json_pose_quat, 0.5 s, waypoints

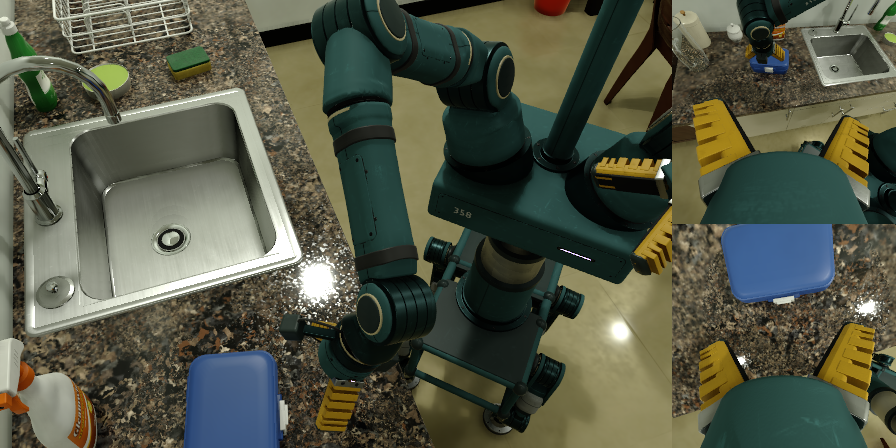R 636 -182 187, 22 -36 -91, -85 -52 0, 87. L 405 67 409, 43 -72 -54, -88 -47 -6, 87. Camera 891 -36 915, -54 -27 -80, -45 89 0
{"right": {"position": [0.636, -0.182, 0.187], "rotation": [0.108, 0.852, -0.477, 0.188], "gripper": 0.087}, "left": {"position": [0.405, 0.067, 0.409], "rotation": [0.223, 0.746, -0.462, 0.425], "gripper": 0.087}}

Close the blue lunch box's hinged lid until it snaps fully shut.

{"done": true}
